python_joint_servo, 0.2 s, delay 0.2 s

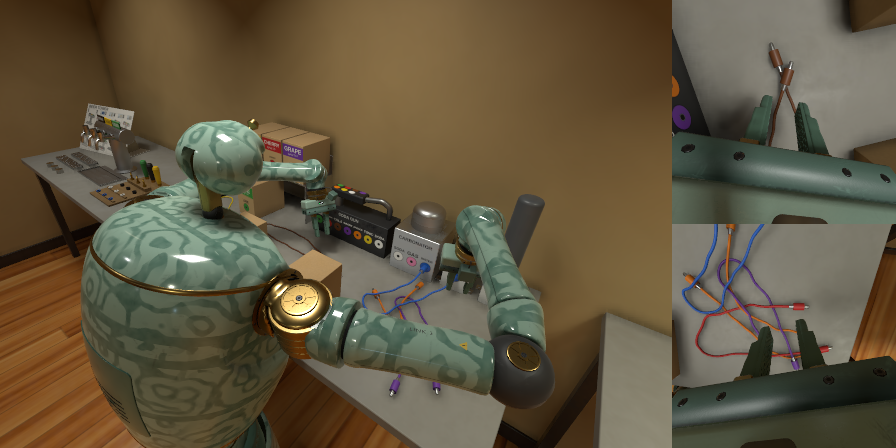R joints 116 77 -88 111 128 -107 48, 496 -389 203, 24 8 -97, 35 -94 1, 29. L joints 104 27 -93 72 140 -96 -42, 586 107 110, -15 -32 -94, -91 42 1, 28. Torso joints 221. Base. Camera -185 -503 732, 70 50 -51, 60 -80 4
right.servo_j([2.024, 1.349, -1.538, 1.933, 2.231, -1.870, 0.833])
right.gripper.move(0.029)
left.servo_j([1.812, 0.470, -1.628, 1.262, 2.446, -1.683, -0.739])
left.gripper.move(0.028)
torso.move(0.221)
base.move(0.000, 0.000, 0.000)

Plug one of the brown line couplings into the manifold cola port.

left.servo_j([1.670, 0.434, -1.579, 1.104, 2.566, -1.687, -0.994])
